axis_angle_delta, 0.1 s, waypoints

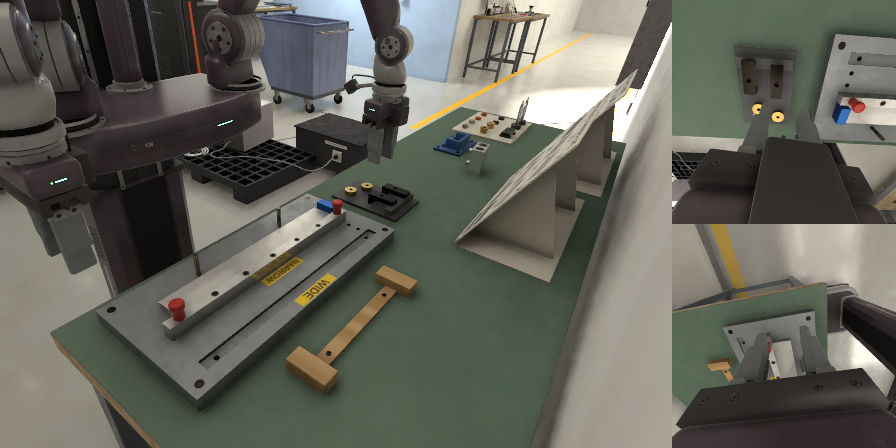R 333 -315 160, 0 1 -100, -100 -1 0, 42. L 398 290 114, 0 -1 -100, -11 -99 1, 37. Base. Camera 799 -440 453, -48 69 -54, 80 60 5

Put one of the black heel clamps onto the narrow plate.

right position: 0.0 -0.1 0.0; rotation: -0.29 0.26 0.92 0.9
left position: 0.3 1.5 0.0; rotation: 0.09 -0.02 1.00 6.2
base: 0.0 0.0 0.0
